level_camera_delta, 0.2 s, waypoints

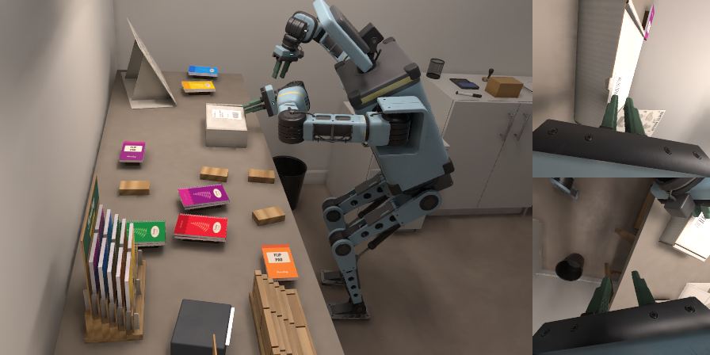R 126 702 1921, -22 97 -1, -72 -17 -67, 37. L 4 781 1730, -92 38 -12, -38 -93 -3, 12. Base. Camera 882, 6 53 84, 99 -10 0

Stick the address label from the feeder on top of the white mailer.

R500500499 L479494495506499454488 B501500500
